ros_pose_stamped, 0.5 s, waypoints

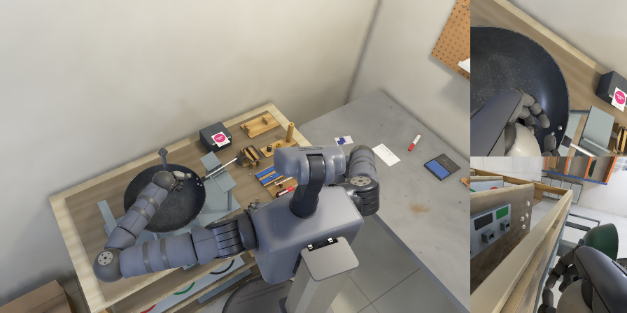R 370 12 30, 80 36 -47, -41 91 1, 0, tips 18 35 106, 19 54 108, 7 44 67, -10 41 60, -22 41 55. L 454 248 257, 23 -81 -54, -53 -57 63, 4, tips 18 -33 106, 18 -61 107, 7 -43 74, -10 -40 66, -21 -39 60. Base. Camera -417 386 1478, 58 -22 -78, -33 -94 2
right_pose: {position: {x: 0.3697, y: 0.0119, z: 0.0300}, orientation: {x: -0.175, y: 0.840, z: 0.113, w: 0.501}}
right_gripper: {position: 0.0000}
right_thumb: {thumb_x: 0.0180, thumb_y: 0.0355, thumb_z: 0.1060}
right_index: {index_x: 0.0188, index_y: 0.0537, index_z: 0.1083}
right_middle: {middle_x: 0.0067, middle_y: 0.0443, middle_z: 0.0675}
right_ring: {ring_x: -0.0098, ring_y: 0.0415, ring_z: 0.0604}
right_little: {little_x: -0.0217, little_y: 0.0405, little_z: 0.0547}
left_pose: {position: {x: 0.4544, y: 0.2483, z: 0.2566}, orientation: {x: 0.855, y: -0.194, z: 0.232, w: 0.421}}
left_gripper: {position: 0.0036}
left_thumb: {thumb_x: 0.0178, thumb_y: -0.0335, thumb_z: 0.1062}
left_index: {index_x: 0.0180, index_y: -0.0608, index_z: 0.1074}
left_middle: {middle_x: 0.0066, middle_y: -0.0432, middle_z: 0.0739}
left_ring: {ring_x: -0.0096, ring_y: -0.0403, ring_z: 0.0655}
left_little: {little_x: -0.0214, little_y: -0.0390, little_z: 0.0596}
base: {forward: 0.0000, left: 0.0000, turn_left: 0.000}

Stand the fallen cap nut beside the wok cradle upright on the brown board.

right_pose: {position: {x: 0.3695, y: 0.0116, z: 0.0196}, orientation: {x: -0.175, y: 0.840, z: 0.113, w: 0.500}}
right_gripper: {position: 0.0001}
right_thumb: {thumb_x: 0.0183, thumb_y: 0.0375, thumb_z: 0.1050}
right_index: {index_x: 0.0191, index_y: 0.0509, index_z: 0.1066}
right_middle: {middle_x: 0.0067, middle_y: 0.0443, middle_z: 0.0674}
right_ring: {ring_x: -0.0099, ring_y: 0.0409, ring_z: 0.0604}
right_little: {little_x: -0.0214, little_y: 0.0405, little_z: 0.0546}
left_pose: {position: {x: 0.4542, y: 0.2480, z: 0.2568}, orientation: {x: 0.855, y: -0.194, z: 0.232, w: 0.421}}
left_gripper: {position: 0.0038}
left_thumb: {thumb_x: 0.0178, thumb_y: -0.0333, thumb_z: 0.1063}
left_index: {index_x: 0.0177, index_y: -0.0609, index_z: 0.1075}
left_middle: {middle_x: 0.0066, middle_y: -0.0432, middle_z: 0.0732}
left_ring: {ring_x: -0.0096, ring_y: -0.0405, ring_z: 0.0648}
left_little: {little_x: -0.0213, little_y: -0.0390, little_z: 0.0597}
base: {forward: 0.0000, left: -0.0001, turn_left: 0.000}
